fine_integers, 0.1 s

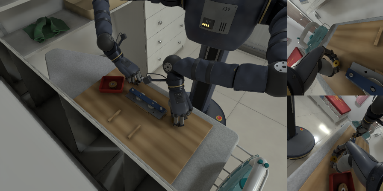R 387 -256 907, 0 0 -100, -2 100 0, 18, tips 15 31 123, 24 64 125, 6 64 124, -10 40 63, -21 39 57. L 485 10 907, -1 0 -100, -70 -71 0, 19, tips 15 -31 124, 24 -65 125, 6 -64 125, -10 -40 63, -21 -39 57. Base. Camera 859 129 1536, -52 -36 -78, -52 85 -5
38678,-25643,90683,335,-31387,57,1830,1520,3099,12336,2385,6419,12478,623,6440,12438,-968,4003,6330,-2118,3944,5700,48516,1026,90687,29044,-11971,-98,1863,1524,-3087,12382,2355,-6488,12514,633,-6413,12479,-961,-4019,6328,-2143,-3934,5725,0,0,0

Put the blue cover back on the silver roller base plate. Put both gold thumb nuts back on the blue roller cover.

38673,-25635,90700,335,-31386,56,319,1593,4158,12035,2307,5897,12331,618,5846,12245,-970,4008,6097,-2018,4044,5500,48511,1034,90692,29045,-11970,-97,303,1617,-4235,12000,2271,-5800,12315,628,-5633,12185,-963,-4023,6110,-2043,-4034,5526,-4,1,-4
